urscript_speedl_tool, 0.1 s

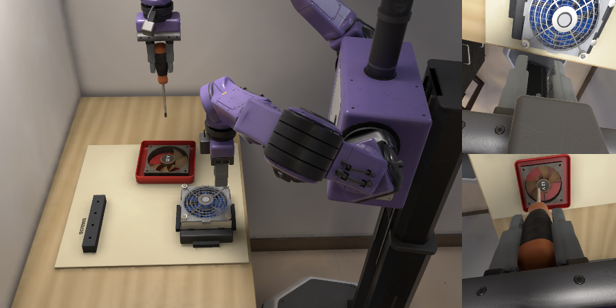R -150 590 1031, 0 100 -2, -100 0 -9, 30. L -8 765 842, 0 100 0, -8 0 100, 26. Camera 948, 1 64 77, 100 -2 0

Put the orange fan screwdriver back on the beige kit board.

speedl(in_tool([0.102, 0.018, 0.002, 0.00, 0.00, -0.18]), a=5) # right
rq_move(200) # right
speedl(in_tool([-0.007, -0.077, 0.005, 0.00, 0.00, -0.18]), a=5) # left
rq_move(184) # left
